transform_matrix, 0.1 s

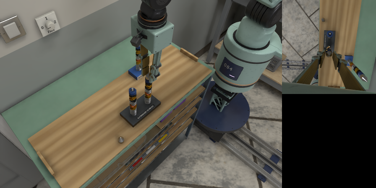R 720 -122 225, 0 0 -100, -9 -100 0, 35. Camera 1145 269 858, -42 -43 -80, -72 69 0
matrix: 0.996 -0.086 0.001 0.720 -0.086 -0.996 -0.002 -0.122 0.001 0.002 -1.000 0.225; gripper: 0.035

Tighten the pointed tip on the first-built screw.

matrix: 0.965 0.263 0.001 0.720 0.263 -0.965 -0.002 -0.122 0.000 0.002 -1.000 0.225
